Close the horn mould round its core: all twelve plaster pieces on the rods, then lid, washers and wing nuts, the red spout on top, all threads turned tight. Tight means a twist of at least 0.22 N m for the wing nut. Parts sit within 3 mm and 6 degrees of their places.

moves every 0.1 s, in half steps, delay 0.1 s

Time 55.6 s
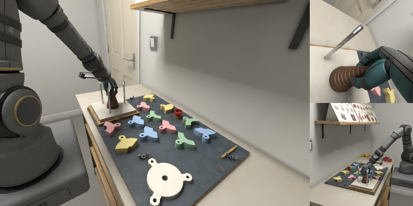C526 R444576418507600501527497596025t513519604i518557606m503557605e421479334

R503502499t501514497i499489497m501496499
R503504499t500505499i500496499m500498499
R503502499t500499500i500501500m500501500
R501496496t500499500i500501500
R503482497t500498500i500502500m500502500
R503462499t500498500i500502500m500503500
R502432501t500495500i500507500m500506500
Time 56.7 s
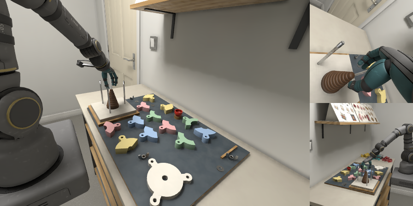C526 R444561418508600501527497596044t513511604i518568605m503567605e422476325

R502486501
hold
hold
hold
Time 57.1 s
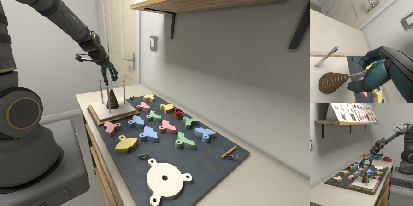C526 R444557418507600501527497596046t513510604i518569605m503568605e422476323

hold
Rt500498501i499503501m500496499
Rt500492501i498509501m500485491
Rt500485500i496516500m501474477
Rt500483498i496516498m502475465
Rm501484471
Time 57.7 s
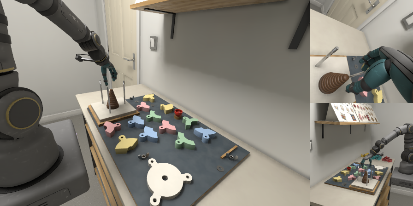C526 R444557418507600501527497596051t512502606i516579606m504552595e422476323

Rt500493498m501494484
Rm500498494
Rm500500495
hold
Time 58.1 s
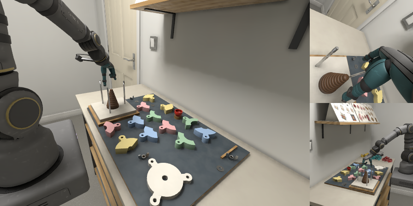C526 R444557418507600501527497596060t512490603i513588604m505536566e422476323

hold
hold
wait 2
R514490503500508500500t500510501i499495501
R529480507499516497500t500516501i499489501
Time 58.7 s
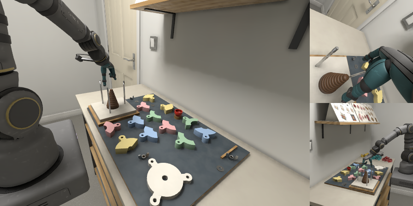C526 R444557418507600501527497596061t512489603i513588604m505537563e422476323

R553466512497532497500t500516501i500488501
R576454514498546495500t500513500i500491499
R597446509496560494500t500513500i500492499
R610446499495568492500t500505500i500490500
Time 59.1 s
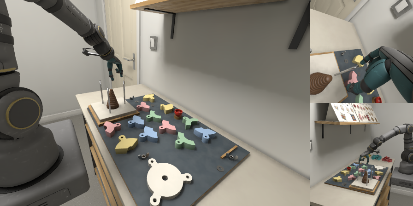C526 R455551420509600498548498588035t512508604i513573605m505537563e423477325

R616456478494572493500t500504500i500493500e503510537
R614470460492574493500t500502500i500495500
R609490439491574495500i500496500
R606506423491576495500t500503500
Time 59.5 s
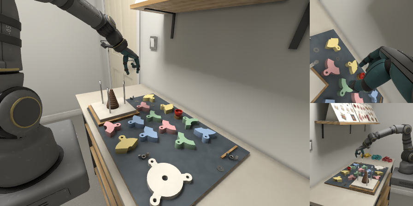C526 R475543416510599489582499557025t512514604i513565605m505537562e424478332

R600522405491574496500t501504500i501495500
R594532394491574496500t500501500i500499500
R585544383490574498500t500504499i500495499
R578554378489572500500t500500501i500501500
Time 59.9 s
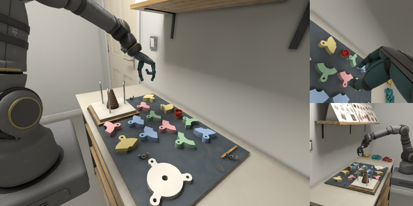C526 R493547398504598480599499513020t513516604i513562605m505537562e426480336

R574564378489572502500t500499500i500501500
R573572382490572503500
R577580392490574503500
R580586402492574503500
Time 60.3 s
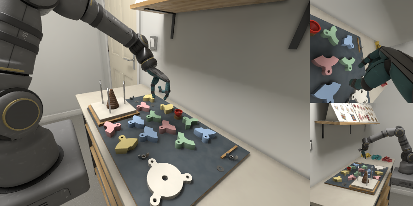C526 R506560376491596475594500467021t513516604i513562605m505537562e431483342

R586592415492572503500
R587594424494568504500
R575588439496556505500
R558576454498544506500
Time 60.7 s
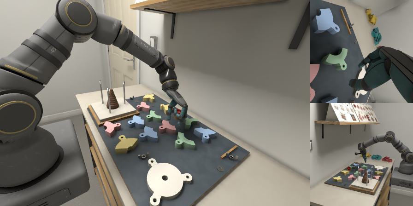C526 R520574362479595476573499432021t513516604i513562605m505537562e446497354

R537554471499526502500
R518536486500514500500
R507516494
hold
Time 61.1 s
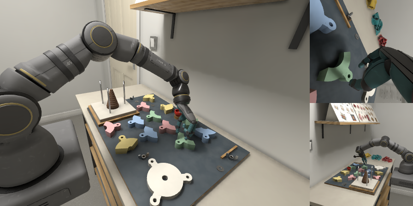C526 R528586355472594481556500417021t513516604i513562605m505537562e458509356

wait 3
R500500500
hold
R499500502
hold
hold
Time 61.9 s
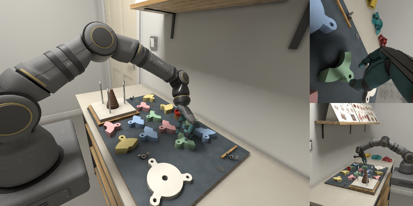C526 R528587355472594481556500417021t513516604i513562605m505537562e458510357

hold
R501506498
R501516498
R501530498
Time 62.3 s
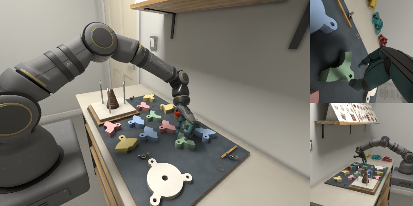C526 R528587356472594481557500417021t513516604i513562605m505537562e458510357

R500536500
R500534500
R502526501
R502514501
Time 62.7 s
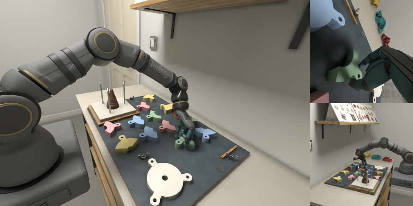C526 R527594356472594481557500417021t513516604i513562605m505537562e459513358

hold
R501500498
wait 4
R501498498
hold
hold
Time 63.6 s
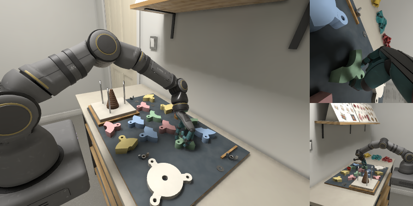C526 R528595356472594481556500417021t513516604i513562605m505537562e459514358

hold
R500502500t500505500i499495500
R500504500
Ri500495500
Rt500504500i500495500
Ri500495500
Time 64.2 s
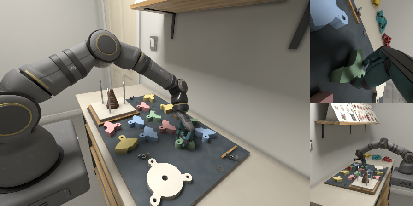C526 R528595356472594481556500417014t513520604i512558605m505537562e460514358

Rt500504500i500494500
Rt500504500i500499500
Rt500504499i501493498
Rt501516495i503482493m500500498
Rt503526489i506471487m500500497
R501490498t503530487i506470485
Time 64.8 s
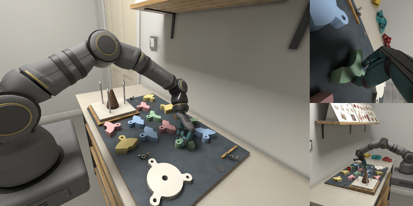C526 R528595356472594481556500417009t513524604i513553605m505537562e460514358

R500474500t502523491i504477490m500500497
R497444503500498500500t502515495i503484494
R493416508t501513496i501486495m500500497
R487386512500496500500t502515495i501485494
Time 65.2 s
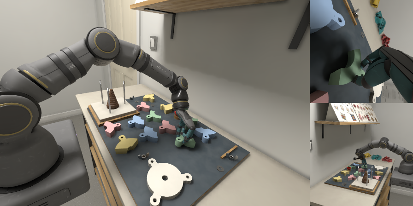C526 R527591356472594481557500418008t513524604i515553605m505537558e458512358

R480366518499496502500t502519494i502482493m500500497
R474354524499494502500t503522492i504479491
R469354531500490500500t503524491i505476490m500500498
R456368543500482500500t503527489i505474488m500500498
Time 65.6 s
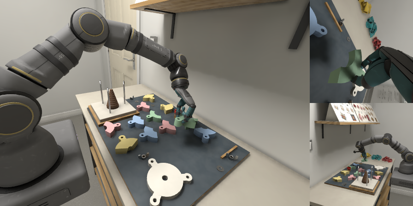C526 R524568359472594480559500419009t513524604i513552605m505537555e452501354

R445388556500472500500t504530487i506471486m500501498
R427418573500460500500
R417446584500448500500
R411474588500438500500i506472485
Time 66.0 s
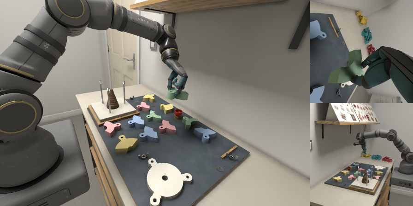C526 R515546369477594476572500430009t513524604i513552605m505538553e442492351

R414490585502430501500
R423498580502426501500
R431498574503426499500
R438500573503426499500
